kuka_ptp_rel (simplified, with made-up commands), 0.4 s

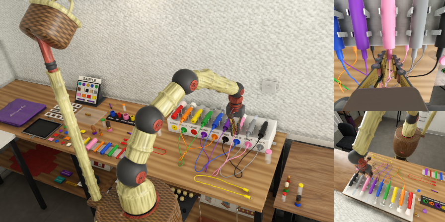R joints 19 35 25 67 1 52 -21, 697 -221 141, 1 1 -100, 3 -100 -1, 13. Torso joints 246. Base. Camera -702 -671 1319, 70 44 -57, 46 -88 -11

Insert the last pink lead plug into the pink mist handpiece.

PTP_REL {A1 -0.12, A2 0.49, A3 -0.19, A4 -0.56, A5 0.15, A6 -0.16, A7 0.10}
GRIP(0.0)
